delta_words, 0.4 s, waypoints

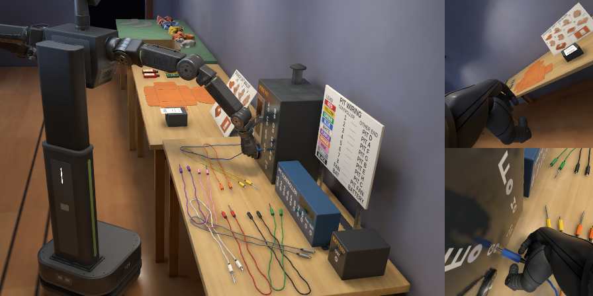R 193 896 1920, 28 66 70, 16 69 -71, 12, tips 16 21 91, 15 55 92, 5 37 65, -8 33 57, -18 33 50. L -865 746 2508, 25 94 24, -69 35 -64, 13, tips 14 -21 91, 14 -58 91, 5 -37 62, -9 -34 56, -18 -33 50. Base. Camera 994, 2 42 91, 100 -5 0

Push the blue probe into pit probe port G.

R left 4 up 3 near 1 tipaway 0 close 6t498505500i500496500m501500499r500500499l501500499 L left 1 tipaway 0 open 1t500500500i500500500m500500500r500500499l500501499 B500500500
